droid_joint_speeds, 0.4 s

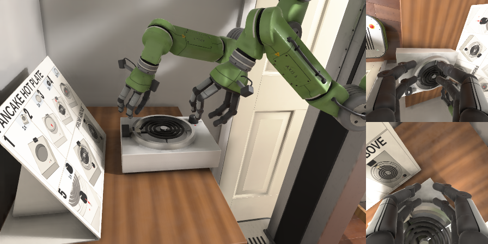R joints -15 6 61 33 133 104 -72, 631 -111 959, 30 -18 -94, -58 -81 -3, 22, tips 19 -19 147, 18 19 146, -18 19 147, -18 -19 146. L joints -18 -30 57 102 130 133 -27, 446 81 1030, 38 -12 -92, 92 9 37, 42, tips 18 29 147, 18 -29 147, -18 -28 146, -18 28 147. Torso joints 791. Base. Camera 683 671 1315, -26 -86 -44, -97 24 10

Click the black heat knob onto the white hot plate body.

[0.45, -0.64, 0.47, 0.55, 0.39, -0.03, -0.46, 0.82, 0.000, 0.000, 0.000, 0.000, 0.000, 0.000, 0.000, 0.000, 0.000, 0.000, 0.000, 0.000, 0.01, 0.00, 0.00, 0.00, 0.00, 0.00, 0.00, 0.67, 0.000, 0.000, 0.000, 0.000, 0.000, 0.000, 0.000, 0.000, 0.000, 0.000, 0.000, 0.000, 0.000, 0.000, 0.000, 0.000]
